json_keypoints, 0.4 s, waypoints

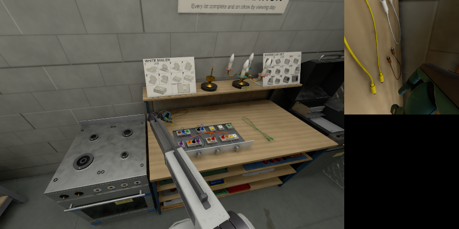R 891 -43 82, -14 -79 -60, 98 -20 3, 8, tips 15 29 122, 15 66 123, 6 36 86, -9 31 79, -18 32 70. Base. Camera 42 148 825, 77 -18 -62, -23 -97 0
{"arm": {"points": [907.9, 51.5, 153.3, 877.2, -40.3, 81.1, 904.4, -45.8, 81.9], "thumb": [15.2, 28.5, 122.5], "index": [15.5, 66.4, 122.8], "middle": [6.1, 36.1, 86.3], "ring": [-8.8, 31.5, 78.5], "little": [-18.3, 32.2, 70.3]}, "base": [0.0, 0.0, 0.000]}

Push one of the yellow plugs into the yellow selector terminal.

{"arm": {"points": [905.2, 53.2, 155.8, 875.0, -38.5, 83.3, 901.9, -44.0, 84.2], "thumb": [15.1, 28.6, 122.5], "index": [15.4, 66.3, 122.9], "middle": [6.1, 36.2, 86.5], "ring": [-9.2, 31.7, 77.2], "little": [-18.1, 32.4, 70.8]}, "base": [11.5, -8.3, 0.000]}
